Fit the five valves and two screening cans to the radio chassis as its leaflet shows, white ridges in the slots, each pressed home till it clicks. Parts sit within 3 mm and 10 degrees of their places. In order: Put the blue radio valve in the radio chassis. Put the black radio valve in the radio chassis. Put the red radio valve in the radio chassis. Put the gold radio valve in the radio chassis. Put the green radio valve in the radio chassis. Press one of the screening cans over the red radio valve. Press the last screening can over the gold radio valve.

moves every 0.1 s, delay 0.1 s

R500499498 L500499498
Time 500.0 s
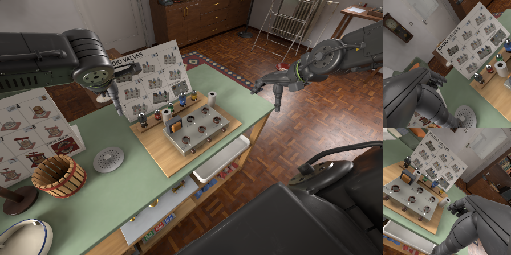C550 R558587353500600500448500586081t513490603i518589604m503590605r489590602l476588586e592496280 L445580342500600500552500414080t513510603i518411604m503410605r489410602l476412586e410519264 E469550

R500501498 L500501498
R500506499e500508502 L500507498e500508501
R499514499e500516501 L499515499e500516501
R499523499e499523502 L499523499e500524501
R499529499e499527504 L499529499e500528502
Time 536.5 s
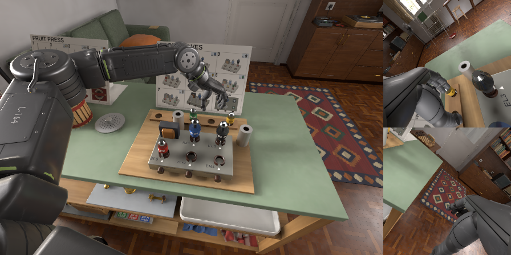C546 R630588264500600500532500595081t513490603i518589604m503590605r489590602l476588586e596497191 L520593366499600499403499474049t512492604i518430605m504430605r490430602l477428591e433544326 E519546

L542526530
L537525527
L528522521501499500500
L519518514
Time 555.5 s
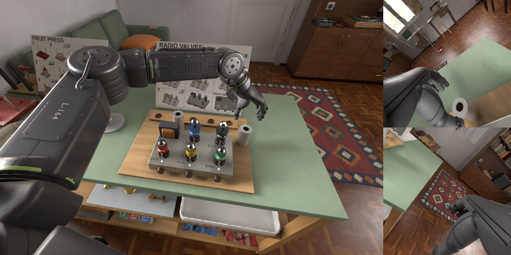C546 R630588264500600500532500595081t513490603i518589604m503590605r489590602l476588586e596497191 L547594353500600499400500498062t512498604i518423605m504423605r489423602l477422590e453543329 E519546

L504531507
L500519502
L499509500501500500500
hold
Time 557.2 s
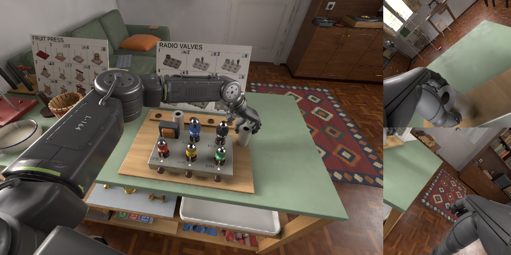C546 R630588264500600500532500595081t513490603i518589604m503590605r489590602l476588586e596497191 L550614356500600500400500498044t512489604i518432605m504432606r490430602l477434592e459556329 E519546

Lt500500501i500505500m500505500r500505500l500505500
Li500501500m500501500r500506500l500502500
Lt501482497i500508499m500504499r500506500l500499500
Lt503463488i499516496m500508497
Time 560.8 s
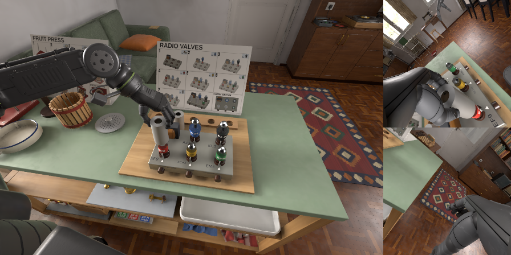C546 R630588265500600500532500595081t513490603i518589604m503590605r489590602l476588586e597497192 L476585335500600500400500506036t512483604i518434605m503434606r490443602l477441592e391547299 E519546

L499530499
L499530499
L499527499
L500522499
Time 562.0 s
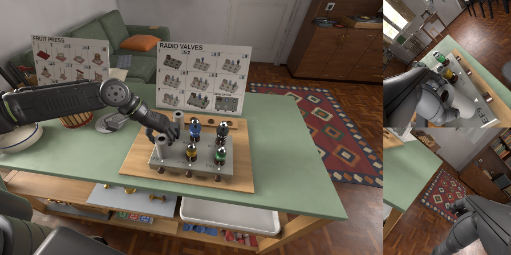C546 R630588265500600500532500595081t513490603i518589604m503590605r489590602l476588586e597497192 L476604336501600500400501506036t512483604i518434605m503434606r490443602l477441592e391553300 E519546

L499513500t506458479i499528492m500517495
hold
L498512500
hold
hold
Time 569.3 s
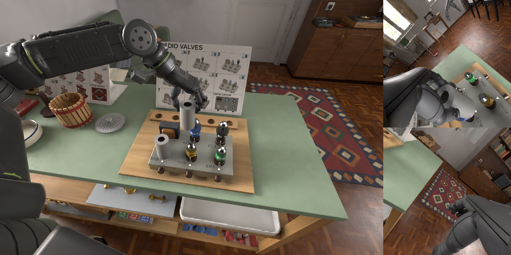C546 R630588265500600500532500595081t513490603i518589604m503590605r489590602l476588586e597497192 L497575340500600501400500506036t513483604i517433605m502434606r490441602l476440592e407539313 E519546

L505520482
L502513492
L500507497t503465485i500525493m502515495
Lt503470489i500522495m502514496
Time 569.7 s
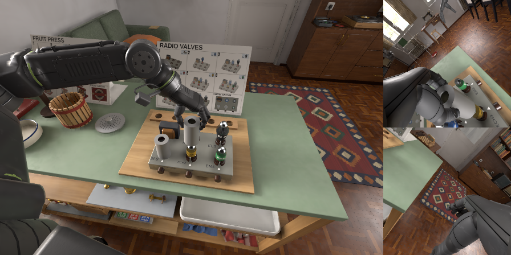C546 R630588265500600500532500595081t513490603i518589604m503590605r489590602l476588586e597497192 L500582331500600500400500506036t513483604i517433605m502434606r490441602l476440592e406540313 E519546

hold
Li498521495m501513496
L499500499
L499506499
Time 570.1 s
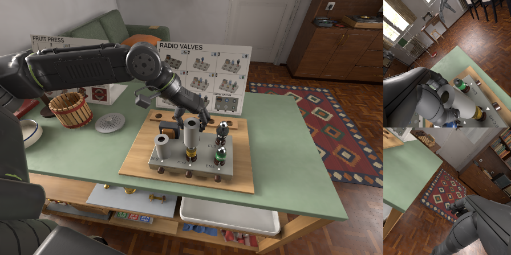C546 R630588265500600500532500595081t513490603i518589604m503590605r489590602l476588586e597497192 L500582331500600500400500506037t513484604i519434606m503434606r490441602l476440592e406541313 E519546

L499513500
L499521500
L499526500e499508501
L499529499e500506501
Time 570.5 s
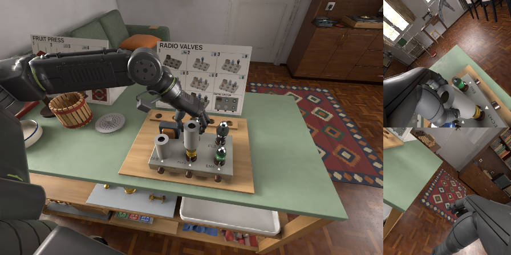C546 R630588265500600500532500595081t513490603i518589604m503590605r489590602l476588586e597497192 L499586331500600500400500507037t513484604i518434605m503434605r490441602l476440592e406542313 E519546

L499530499
L499527499t503467488i499522494m502514496
L499523499t502469489i498521495m502513496
L499518499
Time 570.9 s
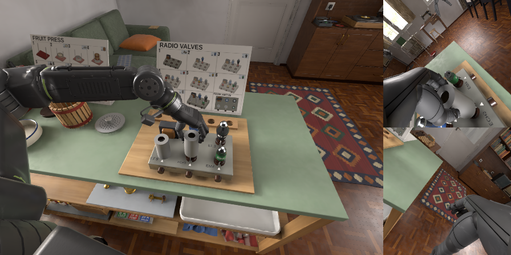C546 R630588265500600500532500595081t513490603i518589604m503590605r489590602l476588586e597497191 L499596331500600500400500506037t513484604i518434605m503434605r490441602l476440592e406545314 E519546

L499514499i498521495
L499511499
L499510499
L499509499t504467488
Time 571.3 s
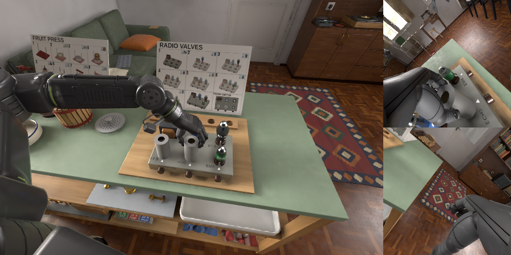C546 R630588264500600500532500595081t513490603i518589604m503590605r489590602l476588586e597497191 L499602331500600500400500506037t512484604i518434605m504435605r490441602l476440592e406547314 E519546

L499509499
L499511499t504464486i499523494m500514496
L499513499t505460483i499526493m500515496
L499513500t506457479i499527492
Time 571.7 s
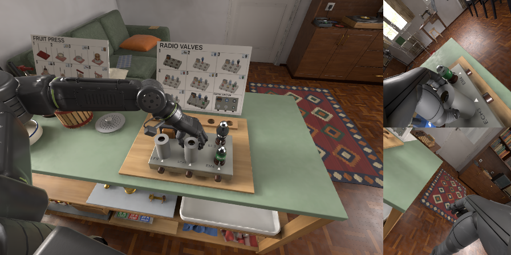C546 R630588265500600500532500595081t513490603i518589604m503590605r489590602l476588586e597497192 L499604332501600501400501506037t512484604i518434605m504435605r490441602l476440592e406548315 E519546

hold
hold
L499506500
L499502500
L499498500
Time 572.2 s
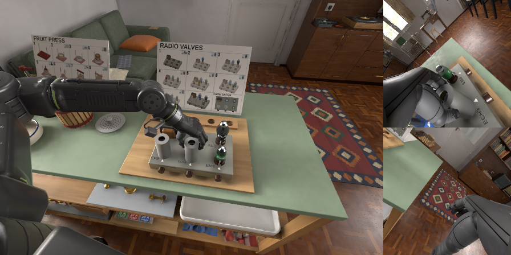C545 R630588265500600500532500595081t513490603i518589604m503590605r489590602l476588586e597497193 L500604332501600501400501507036t512484604i517434605m503435605r490441602l476440592e406548315 E519546

L499495500
hold
L499496499
hold
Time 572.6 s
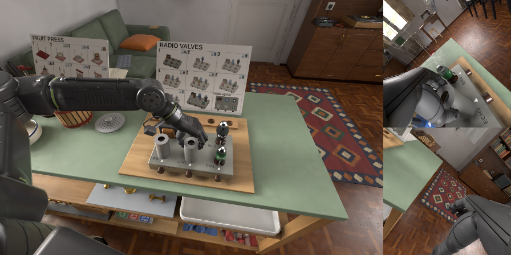C546 R630588265500600500532500595081t513490603i518589604m503590605r489590602l476588586e597497191 L499603331500600500400500507037t512484604i517434605m503435605r490441602l476440592e406548314 E519546

hold
L499499499t502476493i500514497m500508498
L499501499t500501500i500501500m500501500
Li500499500m500499500r500499500l500499500
Lt500501500i499499500m500499500r500498500l500498500
Lt500501500i500498500m500498500r500497500l500497500
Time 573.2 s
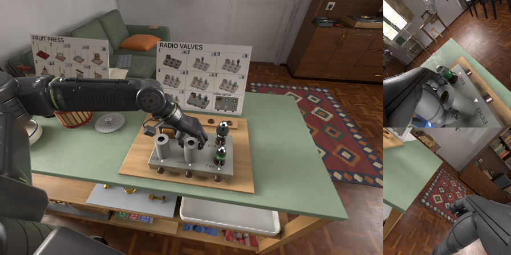C546 R630588264500600500532500595081t513490603i518589604m503590605r489590602l476588586e596497191 L499604331500600500400500507040t512486604i518432605m503433605r490441602l476439592e406548314 E519546

Lt500502500i500498500m500497500r500496500l500496500
Lt501510500i500492500m501491500r500489500l500490500
L500499499t501513500i500487500m501487500r500485500l501488500
L500493499t501510500i500490500m500491500r500487500l501490499
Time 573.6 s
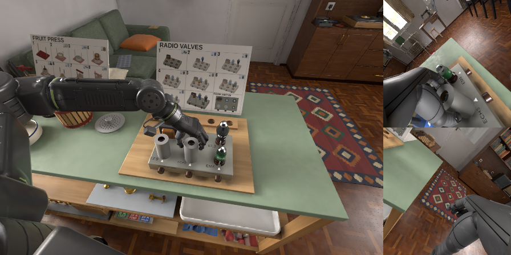C546 R630588265500600500532500595081t513490603i518589604m503590605r489590602l476588586e597497191 L499604331500600500400500506052t512491604i517426605m503427606r489433602l476431592e406548314 E519546

L500484499i500497500m500497500
L499472497t500501500i500503500m500503500l500497499e497488497
L498461494i500504500e498483496
L498451488
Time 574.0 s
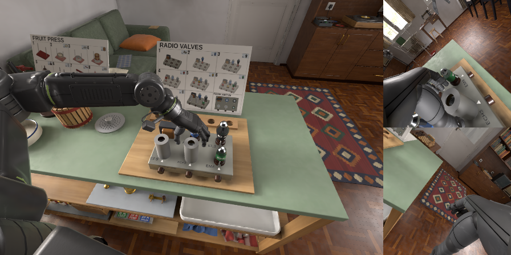C546 R630588264500600500532500595081t513490603i518589604m503590605r489590602l476588586e597497191 L499598331500600500400500506064t513499604i517421605m503422606r489423602l477425592e406547314 E519546

L497446483
L497447480
L496453481
L497465484
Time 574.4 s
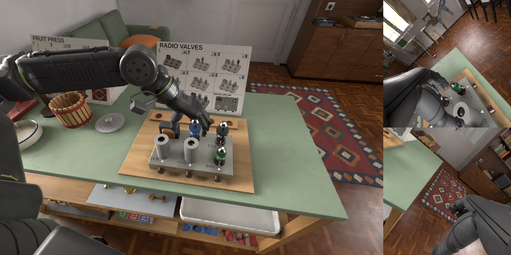C546 R630588265500600500532500595081t513490603i518589604m503590605r489590602l476588586e597497192 L498580326500600501400500506063t513499604i517423605m503423606r489423602l477422591e404540311 E519546

L497477487
L498488491
hold
hold
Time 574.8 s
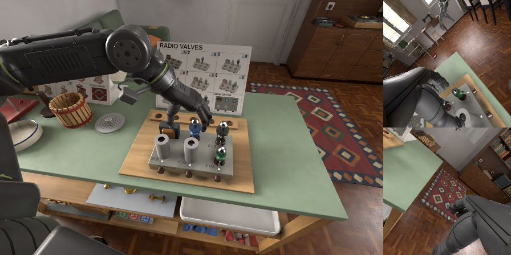C546 R630588265500600500532500595081t513490603i518589604m503590605r489590602l476588586e597497192 L498572322500600500400500506063t513499604i517423605m503423606r489423602l477422591e403537310 E519546

hold
hold
hold
hold
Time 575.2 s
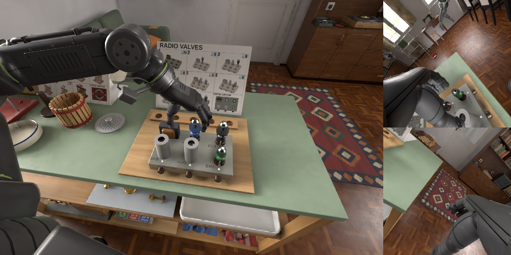C546 R630588265500600500532500595081t513490603i518589604m503590605r489590602l476588586e597497192 L498572322500600500400500506063t513499604i517423605m503423606r489423602l477422591e403537310 E519546

hold
hold
hold
hold
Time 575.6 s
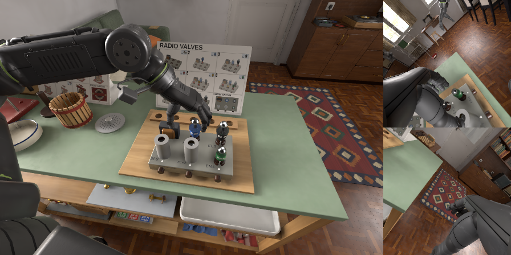C546 R630588265500600500532500595081t513490603i518589604m503590605r489590602l476588586e597497192 L498572322500600500400500506063t513499604i517423605m503423606r489423602l477422591e403537310 E519546

done
